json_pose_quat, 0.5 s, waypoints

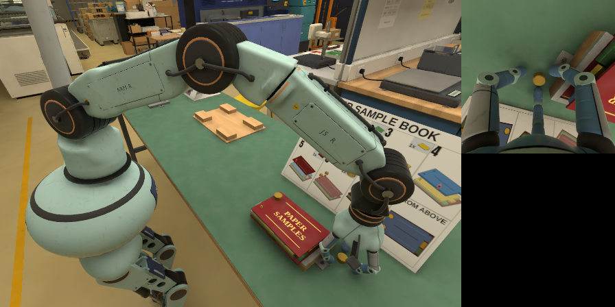R 427 -481 15, -1 0 -100, -2 100 0, 44, tips 0 -30 146, 26 14 147, -26 15 147. Base. Camera 66 -624 527, 37 73 -58, 88 -47 -2
{"arm": {"position": [0.427, -0.481, 0.015], "rotation": [0.003, 0.012, -1.000, -0.002], "gripper": 0.044, "thumb": [0.000, -0.030, 0.146], "index": [0.026, 0.014, 0.147], "middle": [-0.026, 0.015, 0.147]}, "base": [0.000, 0.000, 0.000]}

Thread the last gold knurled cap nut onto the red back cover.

{"arm": {"position": [0.428, -0.480, 0.014], "rotation": [0.002, 0.010, -1.000, -0.001], "gripper": 0.034, "thumb": [0.000, -0.026, 0.146], "index": [0.021, 0.012, 0.147], "middle": [-0.022, 0.013, 0.147]}}
